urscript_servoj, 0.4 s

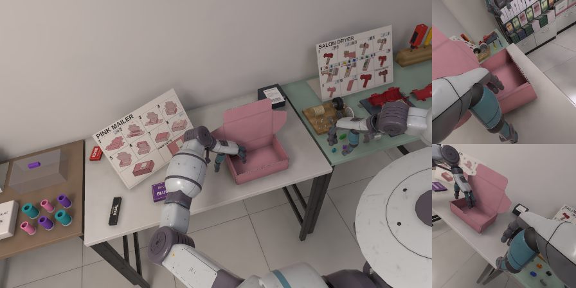R joints 77 79 -70 128 65 -52 44, 569 -286 1061, -4 18 -98, 97 23 0, 41, tips 21 27 154, 30 89 155, 5 89 154. L joints 67 30 -52 74 86 -76 -59, 761 111 907, -1 0 -100, -4 100 0, 109, tips 21 7 153, 30 -123 154, 6 -122 154. Torso joints 534. Base. Camera -27 309 2029, 63 -12 -77, -31 -94 -11
servoj([1.3385, 1.3797, -1.2169, 2.2281, 1.1391, -0.9135, 0.7673]) # right
rq_move(168) # right
set_thumb([0.021, 0.027, 0.154]) # right
set_index([0.030, 0.089, 0.155]) # right
set_middle([0.005, 0.089, 0.154]) # right
servoj([1.1722, 0.5280, -0.9001, 1.2897, 1.5048, -1.3260, -1.0255]) # left
rq_move(21) # left
set_thumb([0.021, 0.007, 0.153]) # left
set_index([0.030, -0.123, 0.154]) # left
set_middle([0.006, -0.122, 0.154]) # left
set_torso([0.534])
set_base([0.000, 0.000, 0.0000])

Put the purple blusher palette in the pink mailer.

servoj([1.3368, 1.3753, -1.2186, 2.2256, 1.1363, -0.9157, 0.7688]) # right
set_thumb([0.021, 0.028, 0.154]) # right
servoj([1.1802, 0.6386, -0.8647, 1.4554, 1.5011, -1.3264, -0.8241]) # left
rq_move(22) # left
set_middle([0.006, -0.123, 0.154]) # left
set_torso([0.536])
set_base([0.000, 0.000, 0.0002])
